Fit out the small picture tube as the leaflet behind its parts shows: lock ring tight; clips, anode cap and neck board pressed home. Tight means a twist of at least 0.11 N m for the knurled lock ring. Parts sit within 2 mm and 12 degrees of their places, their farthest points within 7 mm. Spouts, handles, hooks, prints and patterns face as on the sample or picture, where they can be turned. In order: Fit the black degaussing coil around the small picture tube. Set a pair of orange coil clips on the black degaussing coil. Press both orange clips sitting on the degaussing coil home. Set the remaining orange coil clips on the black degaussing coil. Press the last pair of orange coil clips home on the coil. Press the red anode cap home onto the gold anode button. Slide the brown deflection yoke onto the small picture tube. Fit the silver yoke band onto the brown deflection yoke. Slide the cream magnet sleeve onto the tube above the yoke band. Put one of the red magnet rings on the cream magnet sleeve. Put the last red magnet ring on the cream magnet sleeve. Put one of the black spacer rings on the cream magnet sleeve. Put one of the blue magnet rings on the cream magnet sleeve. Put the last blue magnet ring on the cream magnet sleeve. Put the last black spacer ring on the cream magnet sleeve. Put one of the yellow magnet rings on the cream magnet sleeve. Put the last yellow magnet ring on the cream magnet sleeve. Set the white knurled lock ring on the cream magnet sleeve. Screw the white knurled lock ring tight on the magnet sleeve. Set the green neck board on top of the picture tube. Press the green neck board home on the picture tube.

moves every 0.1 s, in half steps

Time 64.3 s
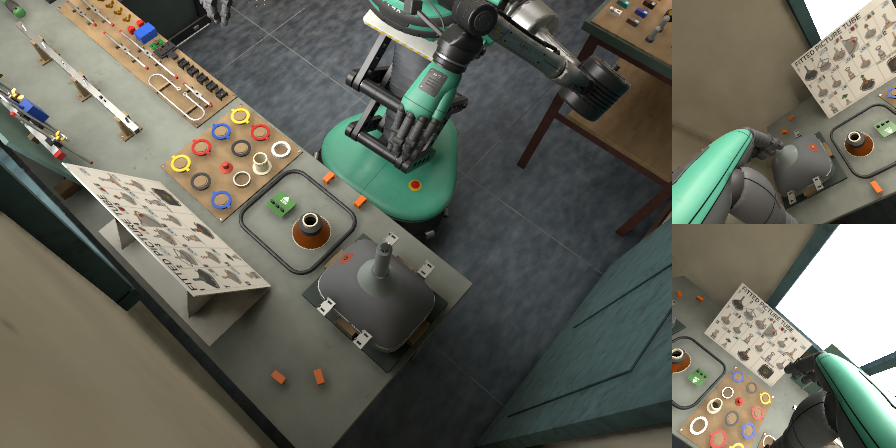C563 R458675455501600499438500422096t515488623i521606624m504606625r487607622l472604602e441664545 L538694396499600500562501578096t515512623i521394624m504394625r487393622l472396602e625692417

hold
R501492502 L501492502
R503476503e497498489 L501476502e490496497
R503456503498500501500e496488484 L503458503498500501500e484488497
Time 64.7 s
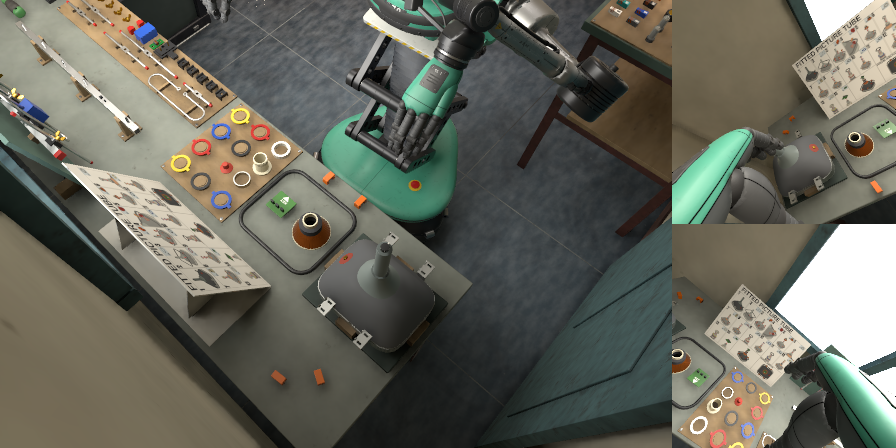C563 R458673456501600499438500422096t515488623i521606624m504606625r487607622l472604602e441664544 L538692396499600500562501578096t515512623i521394624m504394625r487393622l472396602e624692417

R503444503e502474486 L501444502e482476499
R503446505e506470487 L501444502e478476498
R499456502e505472489 L500454500e480476498
R497462497e506470493 L498464499e487476502
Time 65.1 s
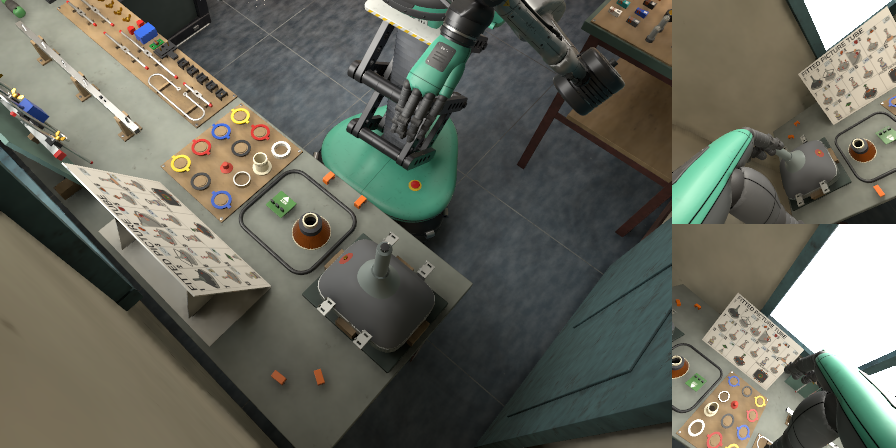C563 R459662456500600498437499422096t515488623i521606624m504606625r487607622l472604602e442658542 L539680397498600498562502578096t515512623i521394624m504394625r487393622l472396602e619687417

R497466495e506470495 L499468498e489476503
R499466498e504472493 L499466498e485480502
R499478498502500499500e501478496 L498476499502500499500e488484505
Re499490498 L498492499e491496504
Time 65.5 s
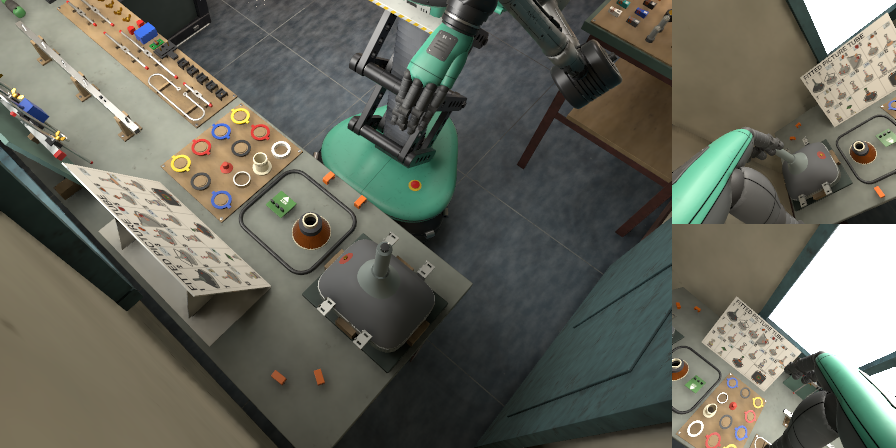C563 R458655455500600499438499422096t515488623i521606624m504606625r487607622l472604602e443653541 L538674396499600499562501578096t515512623i521394624m504394625r487393622l472396602e617683417

R498502499 Le496504501
hold
hold
hold
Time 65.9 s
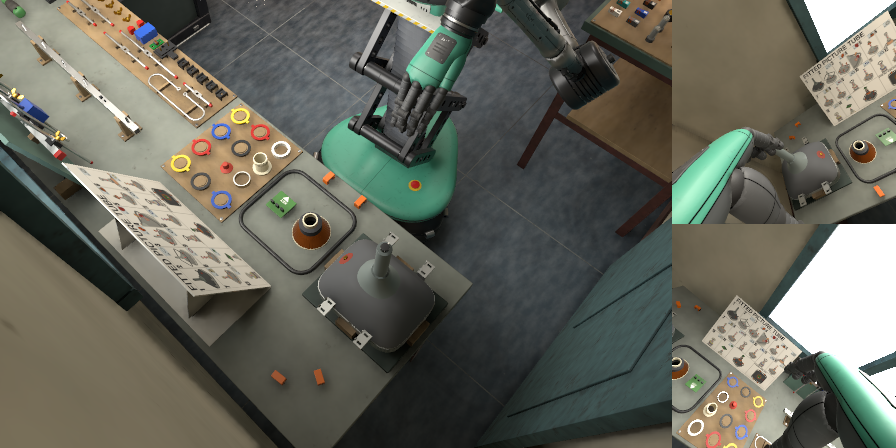C563 R458656455501600500438500422096t515488623i521606624m504606625r487607622l472604602e443653540 L538675396500600500562500578096t515512623i521394624m504394625r487393622l472396602e616684417

B501501501
B505506504
B511515509
B519524515
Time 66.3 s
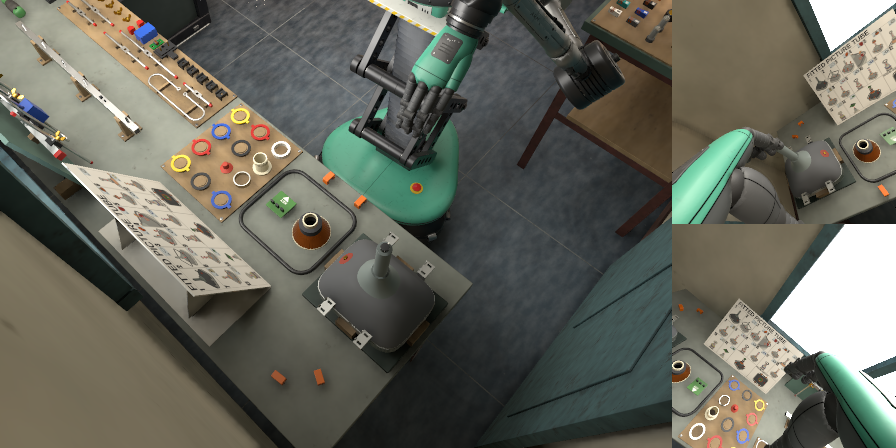C563 R460655451501600499439500421096t515488623i521606624m504606625r487607622l472604602e443653536 L541674393500600499561501579096t515512623i521394624m504394625r488393622l472396602e618684415

R504502485 B526533521
B531540526
B535546529
B537549531
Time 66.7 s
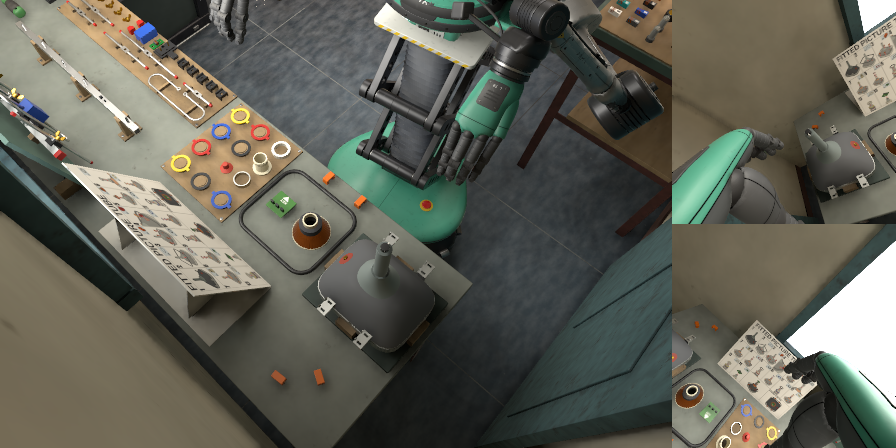C563 R470656425501600500444500417096t515488623i521606624m504606625r487607622l472604602e448653509 L554675373500600500555501583096t515512623i521394624m504394625r487393622l472396602e631684400

B537549532
B536548531
B534545529
B531540525
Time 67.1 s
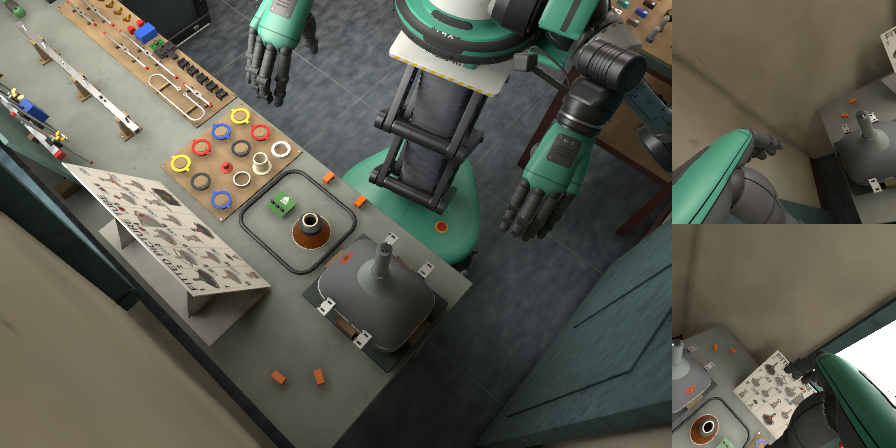C563 R488656390501600500452500412096t515488623i521606624m504606625r487607622l472604602e457653475 L578675346499600500547500588096t515512623i521394624m504394625r487393622l472396602e649683383

B526533521
B520525516
B512516511
hold
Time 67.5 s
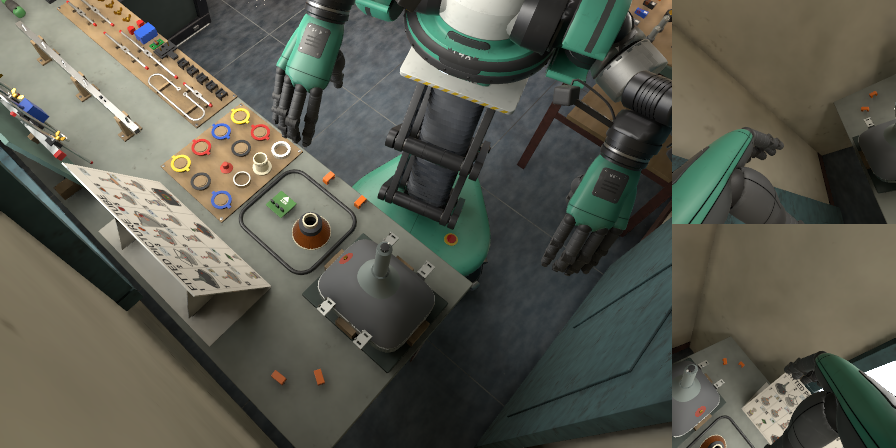C563 R497656375501600500456501410096t515488623i521606624m504606625r487607622l472604602e463653456 L589675335499600500543500590096t515512623i521394624m504394625r487393622l472396602e659684374

hold
hold
hold
hold
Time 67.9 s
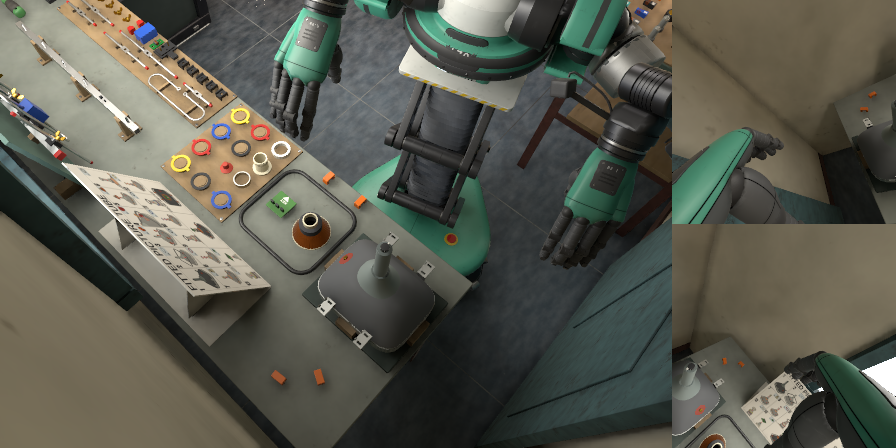C563 R496655377501600499456500410096t515488623i521606624m504606625r487607622l472604602e463653456 L587674337500600499543501590096t515512623i521394624m504394625r488393622l472396602e659683374

hold
hold
hold
hold
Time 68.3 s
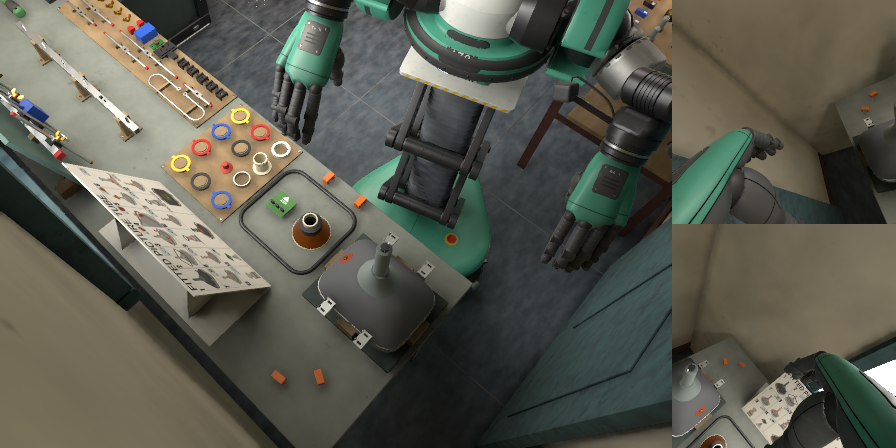C563 R497656376501600500456500410096t515488623i521606624m504606625r487607622l472604602e464653456 L588674336500600500543501590096t515512623i521394624m504394625r487393622l472396602e660683374

hold
hold
Rm500498500
Ri498500500m500481499r500489501l500498501
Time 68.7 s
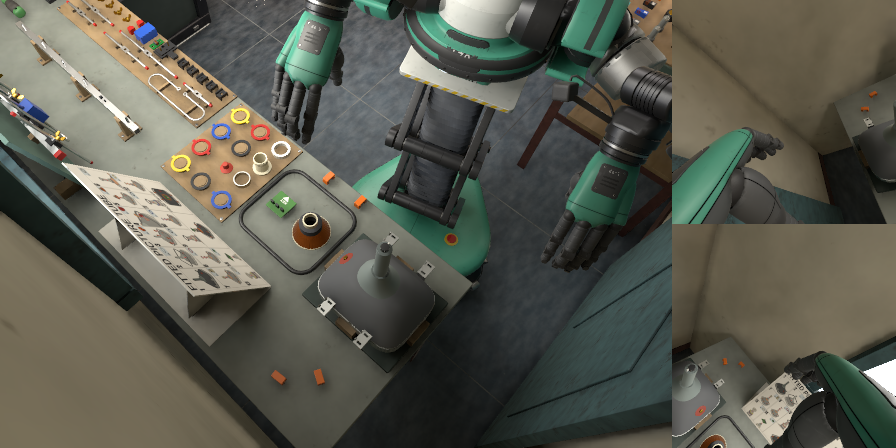C563 R497656376501600500456500410096t515488623i521606624m504605625r487606622l472604602e463653456 L588675336499600500543501590096t515512623i521394624m504394625r487393622l472396602e660683374

Ri496500500m500456485r500458494l502476507
Ri495500500m502445462r502437467l506446496
Rm502459456r503449447l507439468
Ri498500500m502482469r502477457l505461455
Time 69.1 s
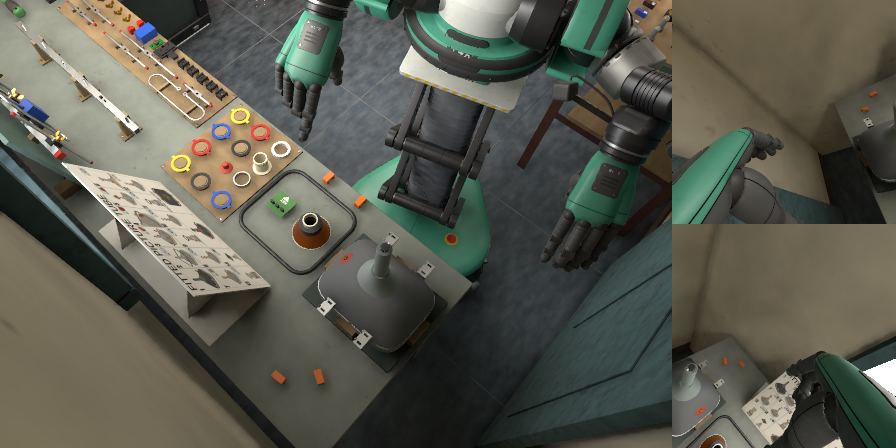C563 R497655376501600500456500410073t515488623i516605624m505548591r489543591l477550598e463653456 L588674336500600500543501590096t515512623i521394624m504394625r487393622l472396602e659683374

Rl501489465
Rm500499494r500500496l500501484
Rm500500495r500500498l500501494
Rr500500495l501500497 Lm500502500
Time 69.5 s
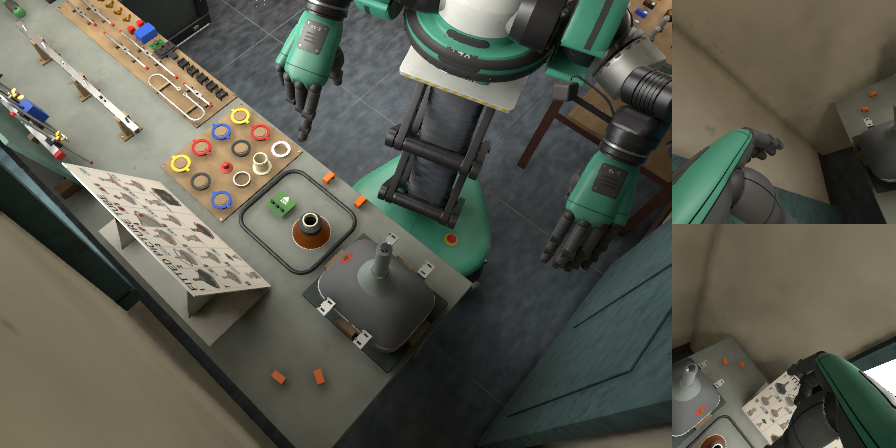C563 R497655376501600500456500410072t515488623i515605624m506544575r490540570l478539561e463653456 L588674336500600500543501590096t515512623i521394624m504394625r487393622l472396602e660683374

Rr500500498 Li498500500m500519499r500511501l500502501
Rr500500498 Li496500500m500544485r500542494l502524507
Rr500500499 Li495500500m501555462r502563467l506554496
Lm502541456r503551448l507561468
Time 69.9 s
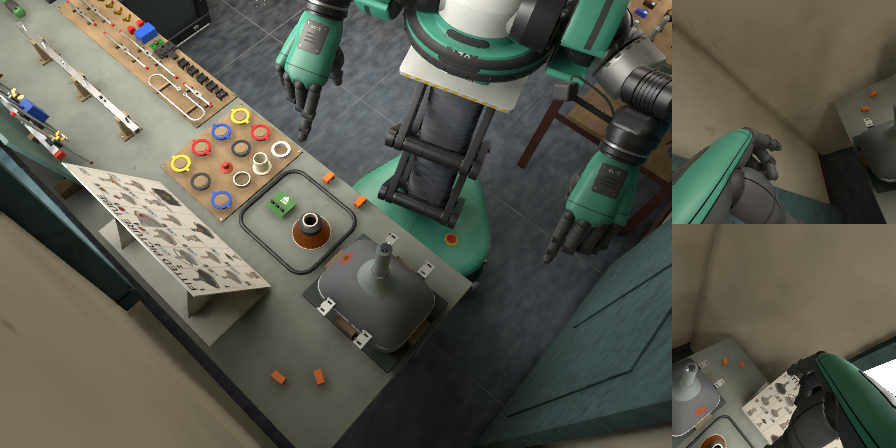C563 R497656376501600500456500410072t515488623i515605624m506544574r490540567l479539560e463653456 L588674336500600500543501590081t515512623i517394624m504439609r488437614l474423609e660683374

Li498500500m502518469l504537454
Lm501504487l502511463
Lm500501494l500500484
Lm500500495r500499495l501500495
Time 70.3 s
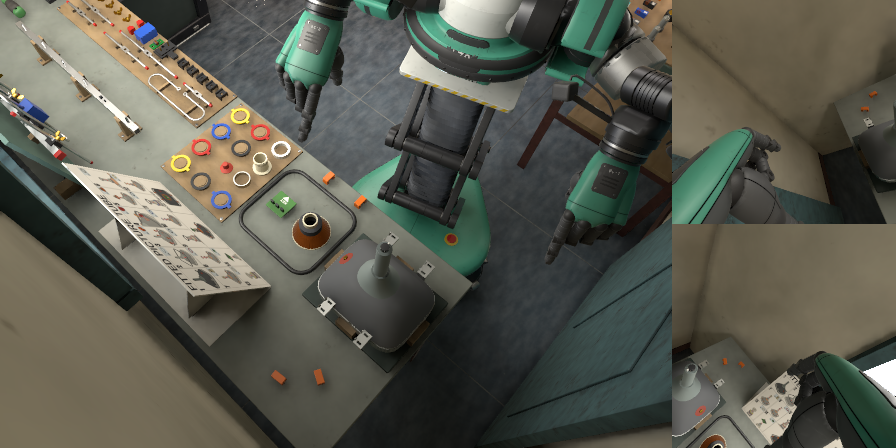C563 R497656376501600500456500410072t515488623i515605624m506544574r490540567l479539560e463653456 L588674336500600500543501590072t515512623i515395624m506456577r490461570l479461561e660683374

R500500500 Ll500500498
R502504499500500494500
R505510497498502485500
R509516496497504476500
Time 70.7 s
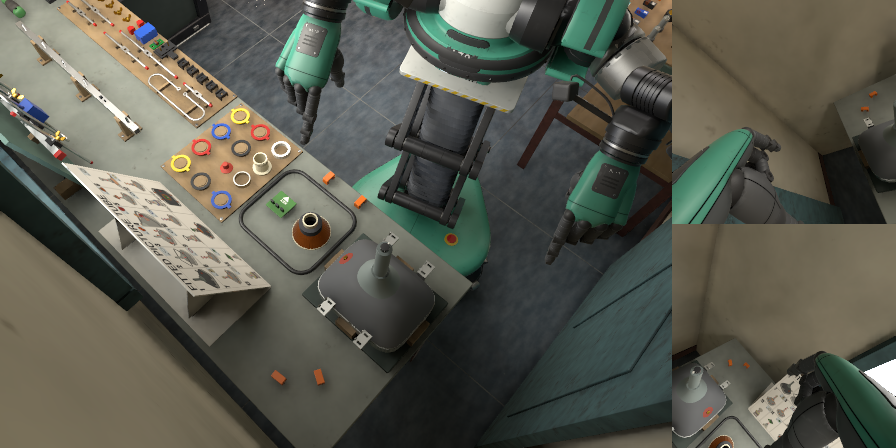C563 R497656376505600499456502410072t515488623i515605624m506544574r490540567l479539560e463654456 L588674336499600500543501590072t515512623i515394624m506456574r490460566l479461560e660683374

R512520495497506466500
R516522494496508455500
R519524493497512445500
R521522493498516435500e478542525
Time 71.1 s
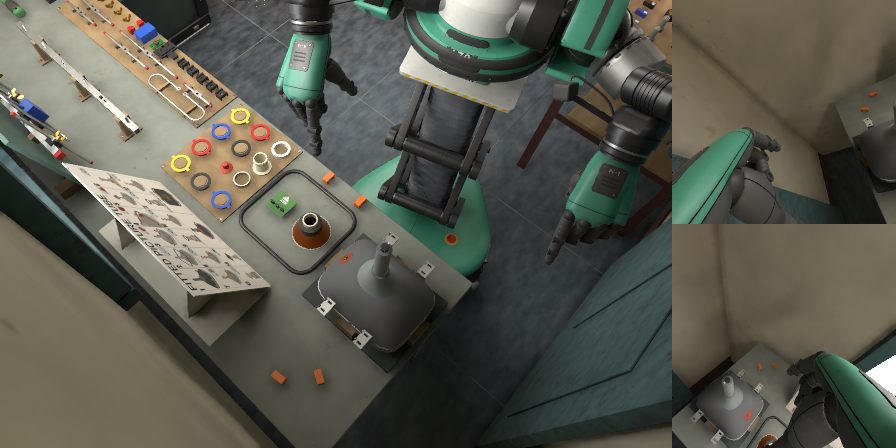C563 R502661374535594496453513413072t515488623i515606624m506544574r490540567l479539560e460661458 L588674336499600500543501590072t515512623i515394624m506456574r490460566l479461560e660683374

R520516497501522423500e478544531
R517508499504526414500 Le500500500
R510496501508530407500
R499490502515536398500
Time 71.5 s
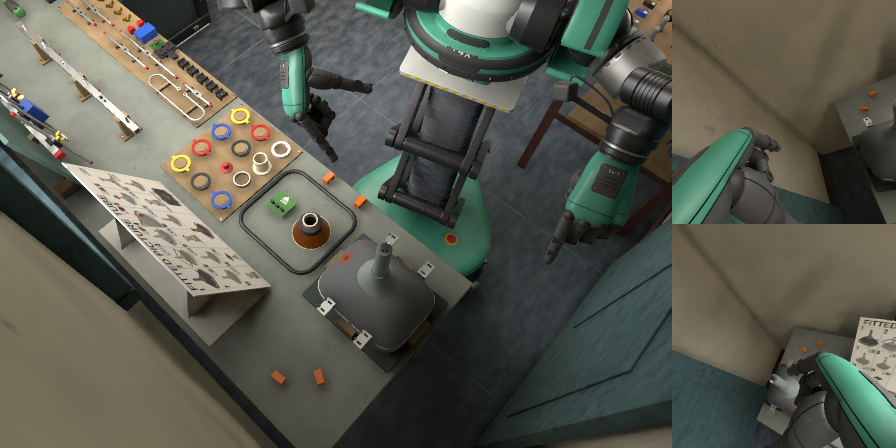C563 R507661374584552485456549424072t515488623i515606624m506544574r490540567l479539560e455672465 L588675336500600500543501590072t515512623i515394624m506456574r490460566l479461560e660684374

R485474502519540391500
R465468505525544384500
R444462505531546380500
R422460504536546375500
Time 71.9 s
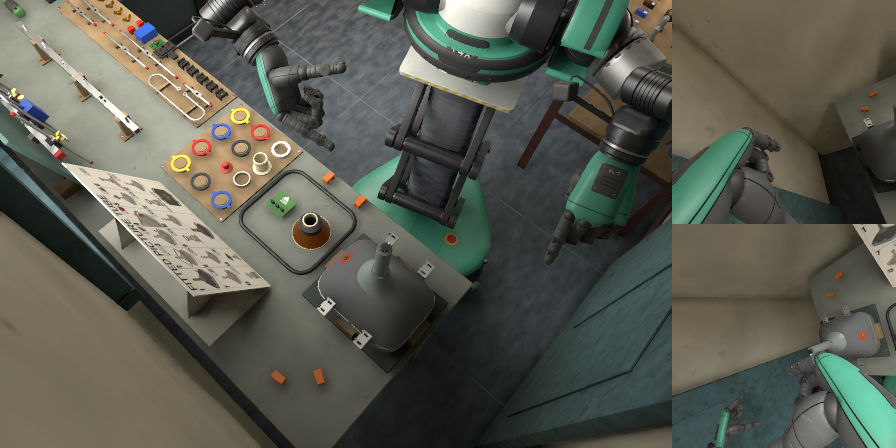C563 R499651373589480458493584446072t515488623i515606624m506544574r490540567l479539560e452682479 L588674336499600500543501590072t515512623i515394624m506456574r490460566l479461560e660683374

R401464505542546370500e498526579
R382472505545544365500e503520584
R369486508546544361500e507510583
R359500511544542361500e510494582
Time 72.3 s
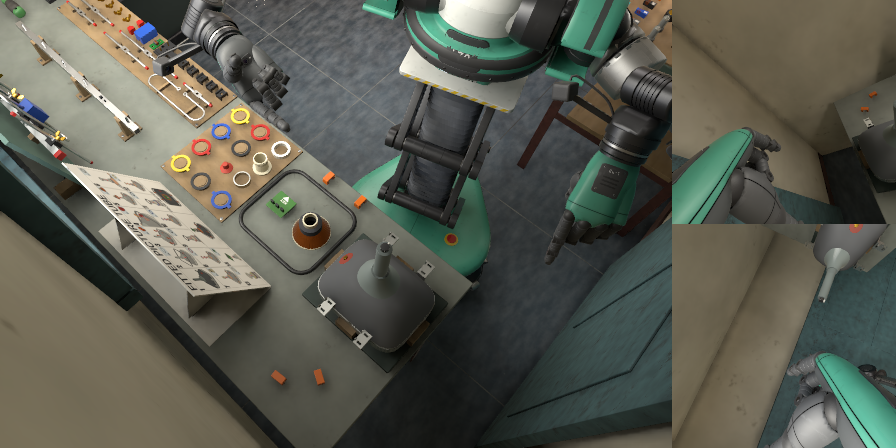C563 R471645373525440424560571464072t515488623i515606624m506544574r490540567l479539560e453686496 L588674336499600500543501590072t515512623i515394624m506456574r490460566l479461560e660683374

R358516515542540360500e513478579
R361532518541540360500e515468569
R372546519538540361500
R388564520534540362500
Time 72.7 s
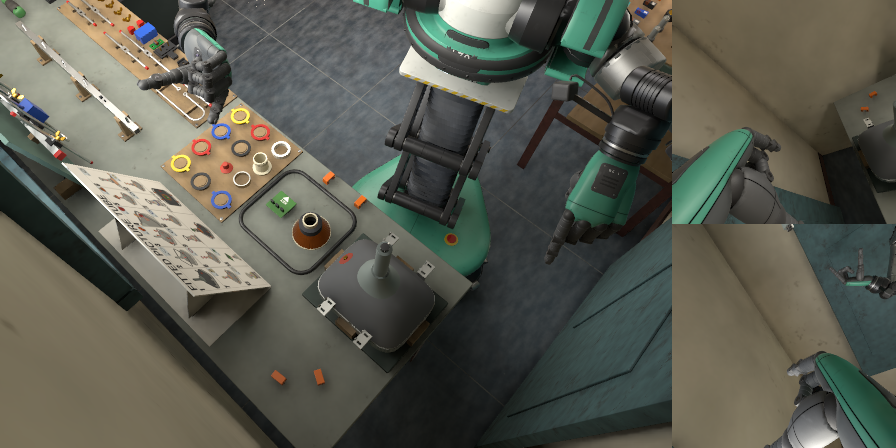C563 R441654377454476414588503452072t515488623i515606624m506544574r490540567l479539560e456679510 L588674336500600500543501590072t515512623i515394624m506456574r490460566l479461560e659684374

R404572522529542365500
R425584522525546370500
R446590520523548378500
R465596519521552385500
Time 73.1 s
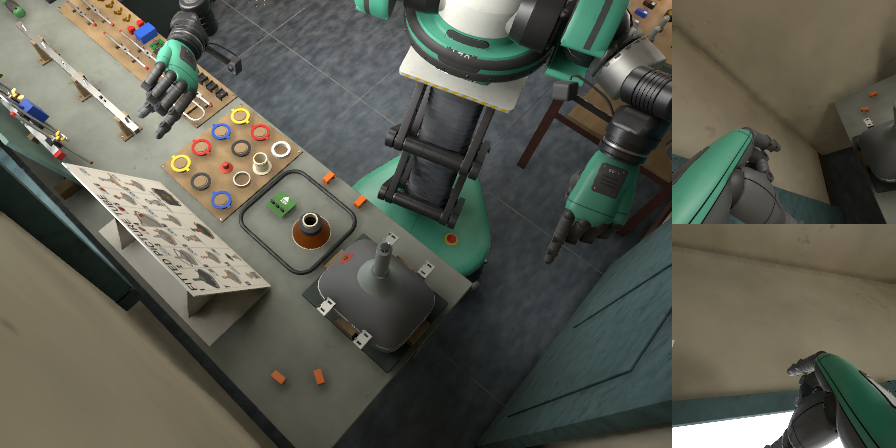C563 R425674383437543435542449425072t515488623i515606624m506544574r490540567l479539560e459666515 L588674336500600500543501590072t515512623i515394624m506456574r490460566l479461560e659684374

R481604522518554393500e511432484
R491610524518558401500e508436471
R496612530517562411500e507442462
R498614535518564424500e503454459
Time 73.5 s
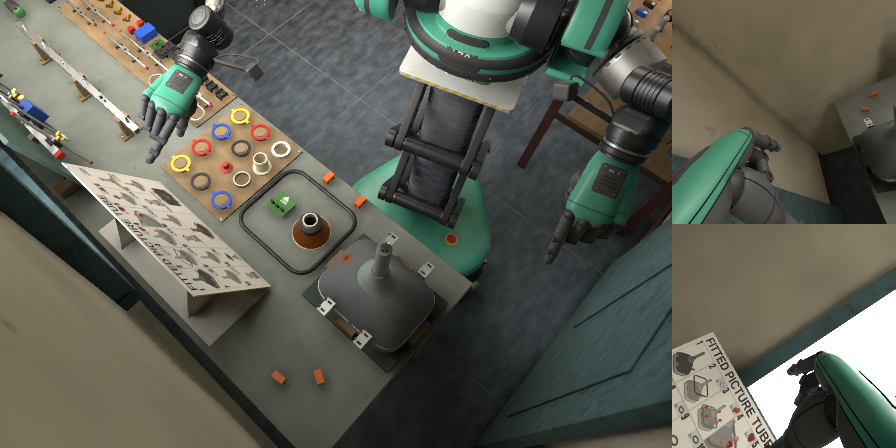C563 R425699390461586466471453416072t515488623i515606624m506544574r490540567l479539560e460653510 L588674336500600500543501590072t515512623i515394624m506456574r490460566l479461560e660683374

R499610539516566436500e503462455
R500602542516564446500e503466455
R504592543515560454500e501474454
R506580543512556464500e500480456
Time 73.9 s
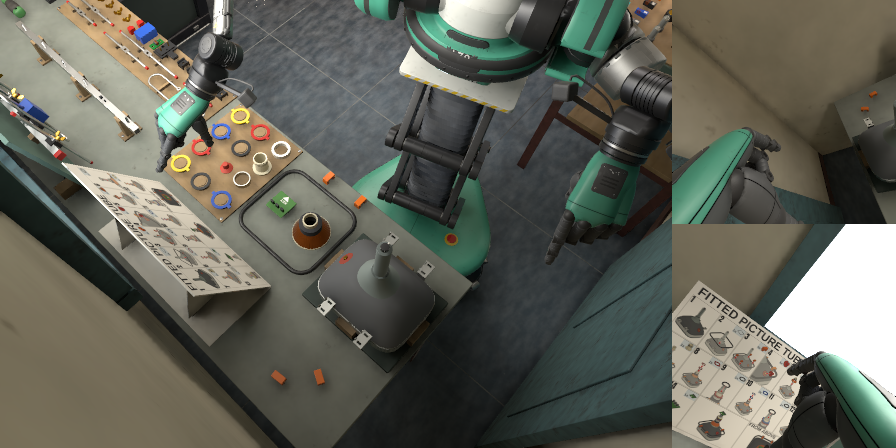C563 R426720399485598487425481437072t515488623i515606624m506544574r490540567l479539560e461647502 L588674336500600500543501590072t515512623i515394624m506456574r490460566l479461560e659684374

R509570540512552472500e502482459
R512558537512544479500e501486461
R511546532511538484500e501490467
R509534526510530488500e500492477
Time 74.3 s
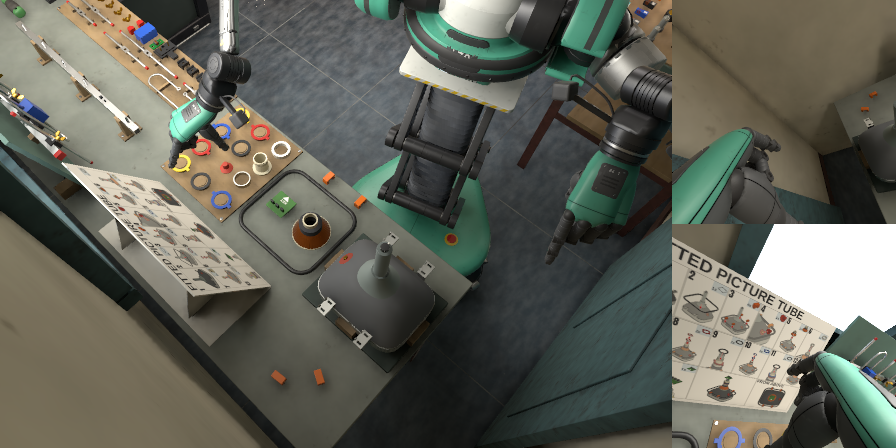C563 R429732407497600497408496462072t515488623i515606624m506544574r490540567l479539560e461644494 L588674336500600500543501590072t515512623i515394624m506456574r490460566l479461560e660683374

R508528521507522492500e500498479
R504516514504514495500
R504508507
R501502502502502499500
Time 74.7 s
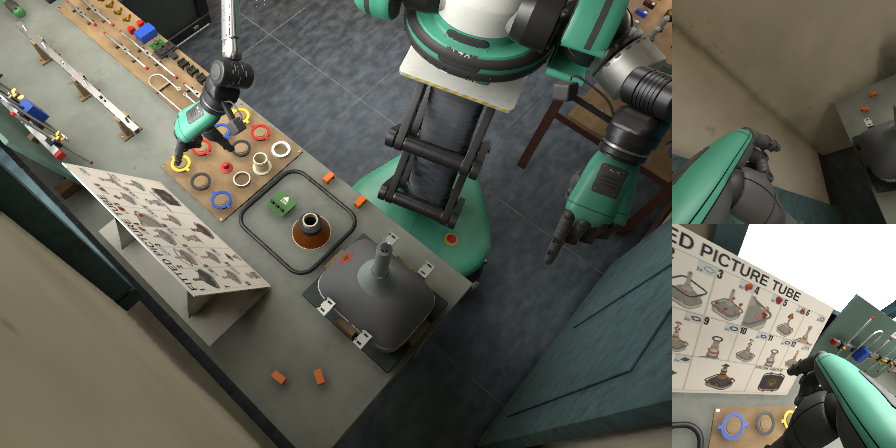C563 R430735409500600499405500470072t515488623i515606624m506544574r490540567l479539560e460644491 L588674336500600500543501590072t515512623i515394624m506456574r490460566l479461560e660683374

hold
R500498500500500500500
hold
R500502500t500505501i500496501 L497504503t500495501i500504501
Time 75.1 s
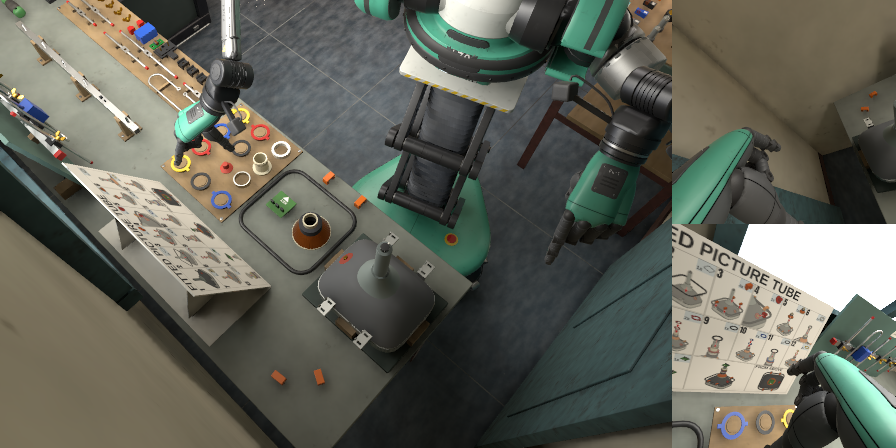C563 R430735409500600500404500471072t515488623i515605624m506544574r490540567l479539560e461644491 L588675336500600500543501590072t515512623i515395624m506456574r490460566l479461560e660683374

R501506498t500510502i500490502 L489514509500504500500t500490502i500510502e511496505
R503510497t500512501i500489501 L478532519500508500500t500488501i500511501e514498508
R506514495t500511499i500487496 L466548530500512500500t500489499i500513496e512508508
R506518493t500510494i500489491 L456564537500514500500t500490494i500511491e507520506
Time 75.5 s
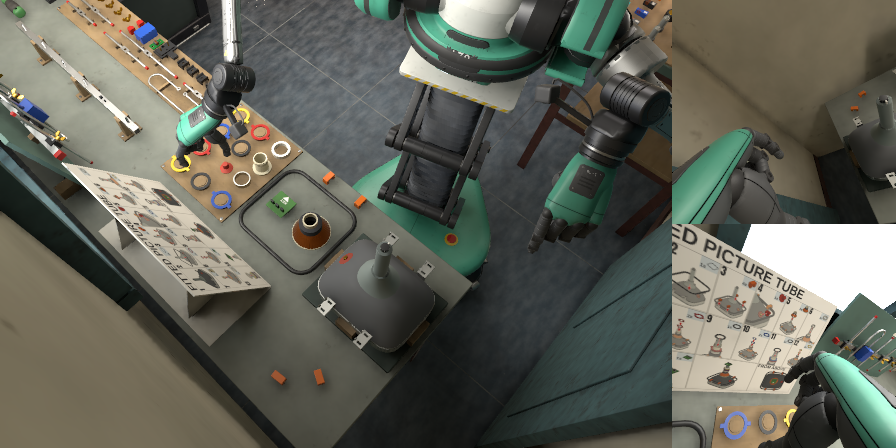C563 R431737409500600500404500470049t515502624i516589623m506544574r490540567l479539560e460645490 L582682341500600499549501587049t515498624i516411623m506456574r490460566l479461560e662684375

R506524493t500511488i500488485 L446576543500516500500t500489488i500512485e501528504
R507528492t501512484i501489486 L441582545502518501500t501488484i501511486
R509532490t501510487i501489491 L440584549501520502500t501490487i501511491
R511538491t501512493i501490497 L442584550499520502500t501488493i501510497
